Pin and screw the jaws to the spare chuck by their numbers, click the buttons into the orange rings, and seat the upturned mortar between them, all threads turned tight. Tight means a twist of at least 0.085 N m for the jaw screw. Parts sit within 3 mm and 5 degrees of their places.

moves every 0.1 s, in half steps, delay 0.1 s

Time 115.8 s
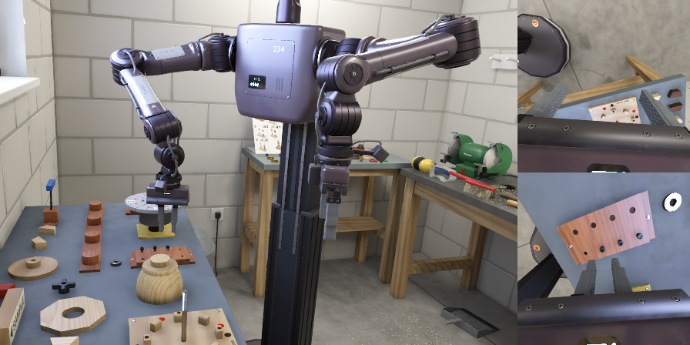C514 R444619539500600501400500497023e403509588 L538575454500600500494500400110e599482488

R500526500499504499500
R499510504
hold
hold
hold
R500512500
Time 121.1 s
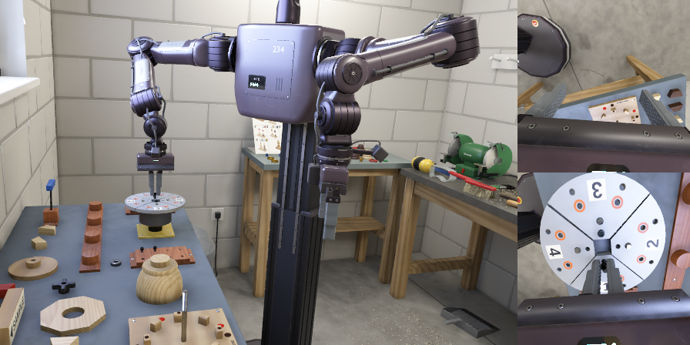C514 R424607586500600500405500470009e400499645 L537575454500600500494500400110e599482488

R500512503
R501512501
R501506501
R501502501
R501502501499500501500
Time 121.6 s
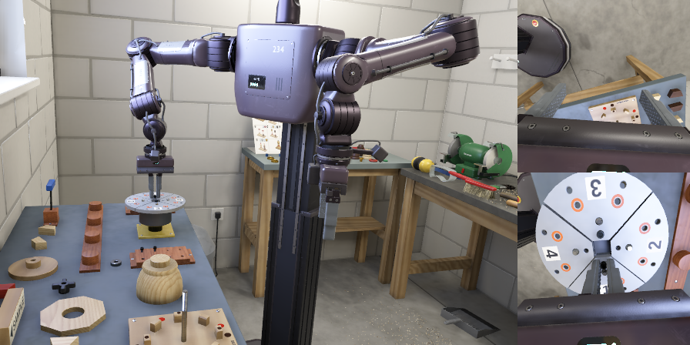C514 R424609586500600500405500470009e400499644 L537575454500600499494499400110e599482488

hold
hold
R501502501500500500513
hold
hold
hold
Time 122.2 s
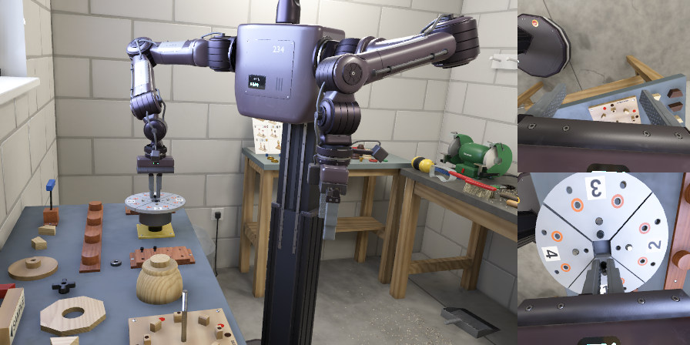C514 R424609586500600500405500470009e400499644 L537575454500600499494500400110e599482488

hold
hold
R503496503
R503482503
R501468499500502500500
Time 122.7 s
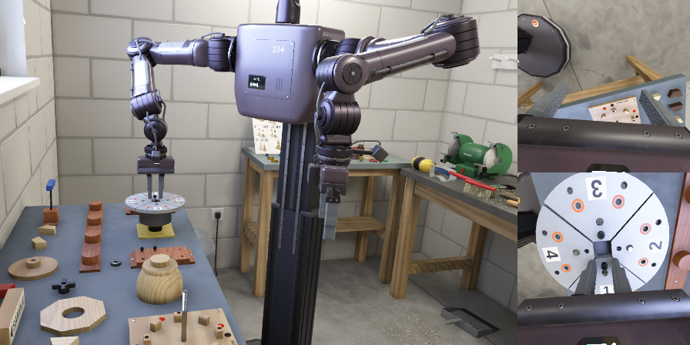C514 R424609586500600500405500470022e400499644 L537575454500600500494500400110e599482488

R503466487500512500500
R508472470500526500500
R513480447500544500500
R516488425500560500500
R519500418500570500500
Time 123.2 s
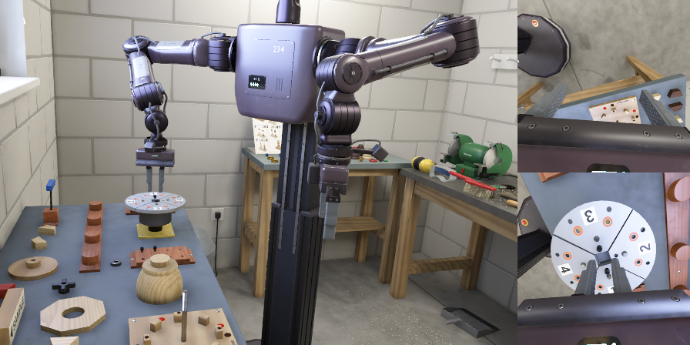C514 R426601577500600500400500495022e398498639 L537575454500600499494499400110e599482488

R521508417500574500500
R522514421500576500500
R521520422500576500500
R520528424500576500500
R518536425499576501500e517532418
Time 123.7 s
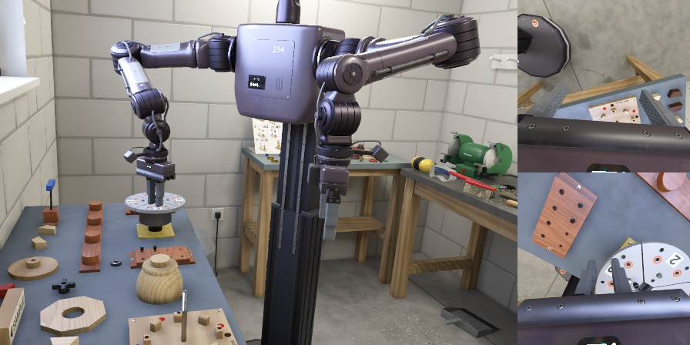C514 R432605553500600501421500561022e396503612 L538575454500600500494500400110e599482488

R516544431497574500500e521534428
R514550440497574500500
R510554455499570501500
R506552473500564500500
R503542487499548499500
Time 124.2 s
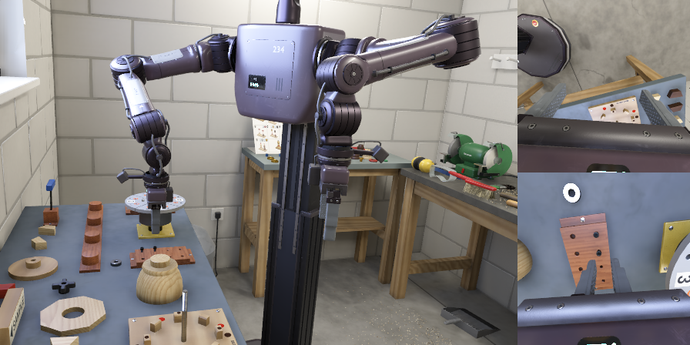C514 R435619537500600501478499598022e402514594 L538575454500600500494500400110e599482488

R500528497497528500500
R499514501499514501500
hold
hold
hold
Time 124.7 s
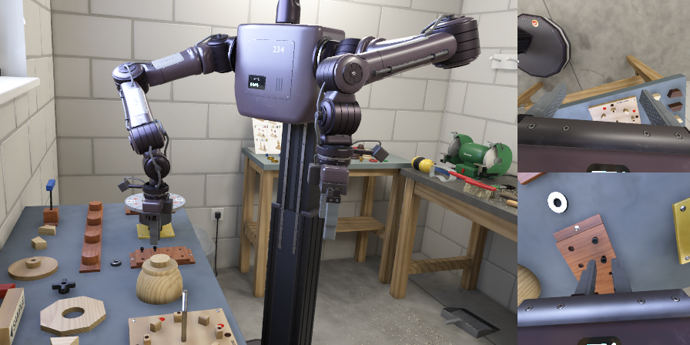C514 R436625535500600500498500600022e404519592 L538575454500600500494500400110e599482488

R500512503
R500526503
R502526504
R500516503
hold
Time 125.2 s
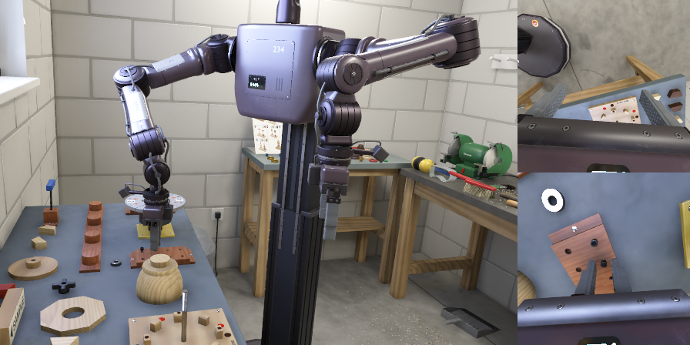C514 R436630535500600500498500600022e406522591 L538575454500600500494500400110e599482488

hold
hold
R499500504500500500478
hold
hold
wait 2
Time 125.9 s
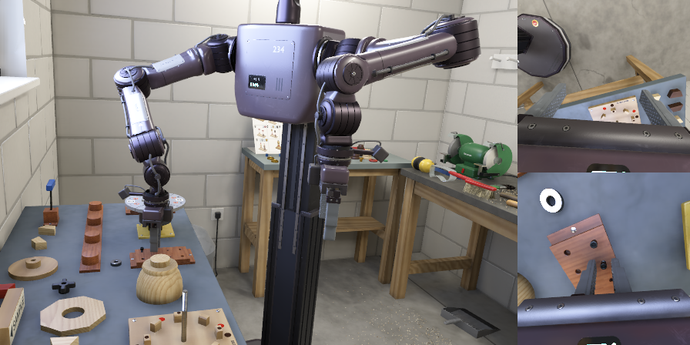C514 R436630535500600500498500600018e406522592 L538575454500600500494500400110e599482488

hold
hold
hold
R499490501
R499472501
R498450509500498500500
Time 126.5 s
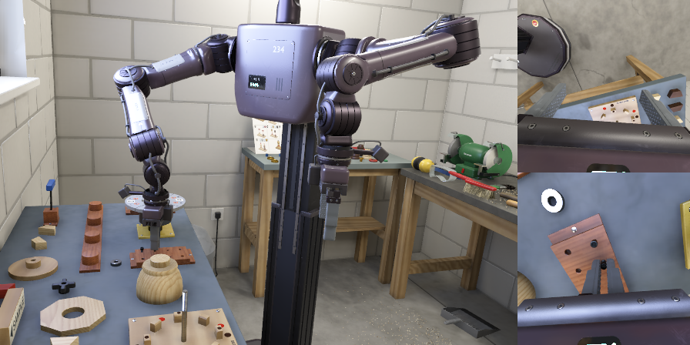C514 R436628535500600500498500600009e405521592 L538575454500600500494500400110e599482488

R495432517500496500500
R489424536500492500500e474454536
R481422558500488500500
R473430575501486499500
R470444588501484499500
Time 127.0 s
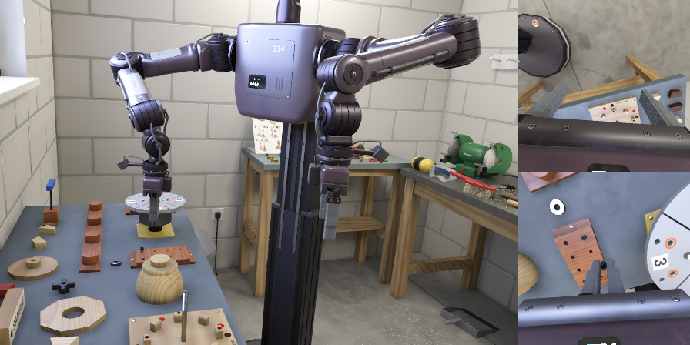C514 R432609545499600500491500600009e399511601 L538575454500600500494500400110e599482488

R467456594500484500500
R467464597500484500500
R467476594500484500500
R468492590500484500500
R476506572501486499500
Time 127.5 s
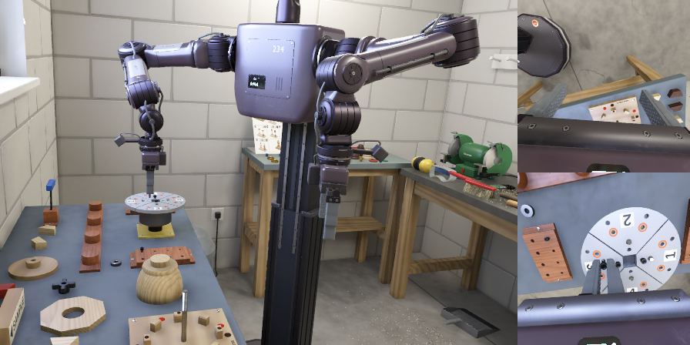C514 R423599570500600499475501597009e397503630 L538575454500600500494500400110e599482488

R486518546501490499500
R493518523
hold
hold
R501500501
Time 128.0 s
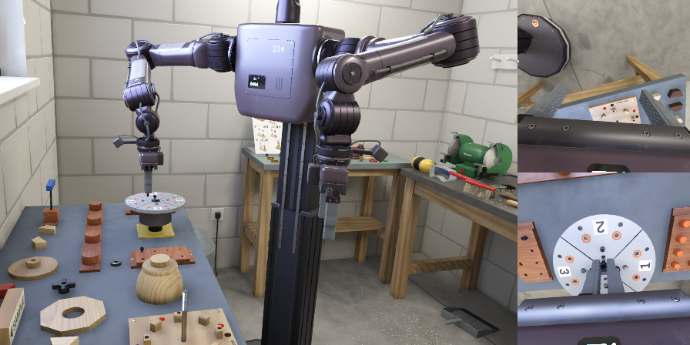C514 R420602578500600500470500595009e400501642 L537575454500600500494500400110e599482488

hold
R502502504
R503506503
R501510501
R500512500
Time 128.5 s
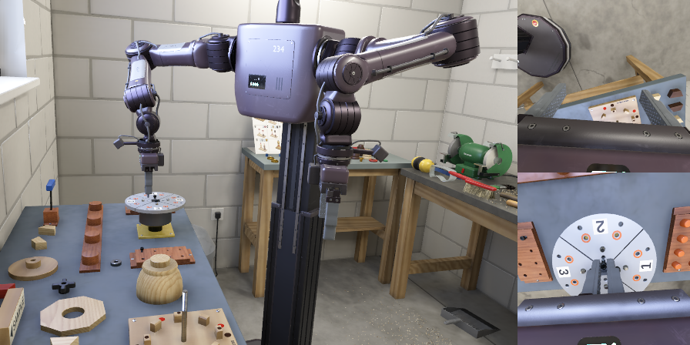C514 R420604579500600500470500595009e400502642 L538575454500600499494499400110e599482488

R500510503
R500506503
R500506503499500501500
R501506501
hold
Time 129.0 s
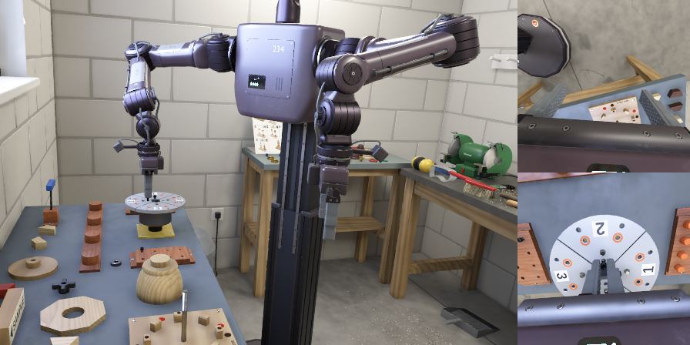C514 R420606579500600500470500595009e399502641 L537575454500600500494500400110e599482488

hold
hold
R500506503
R500514503
R501512501
R501506501
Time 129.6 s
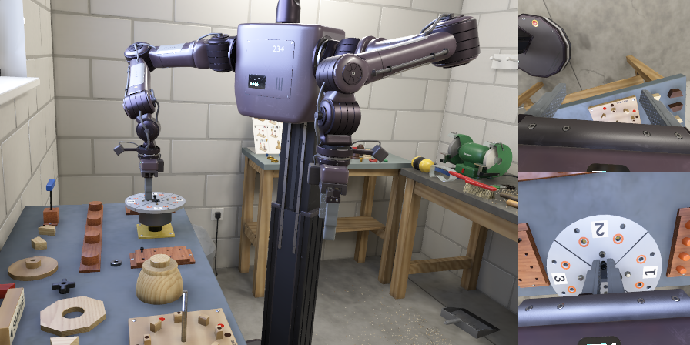C514 R420608578500600500469500595009e399503641 L538575454500600499494500400110e599482488

hold
hold
R500500503500500500513
hold
hold
